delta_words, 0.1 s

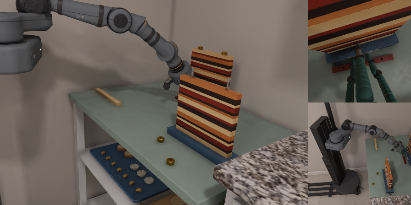R 226 407 1235, 54 77 33, 78 -32 -54, 43. Base. Camera 442, 2 34 94, 100 -5 0

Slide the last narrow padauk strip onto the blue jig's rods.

R down 9 tipaway 0 B500500500
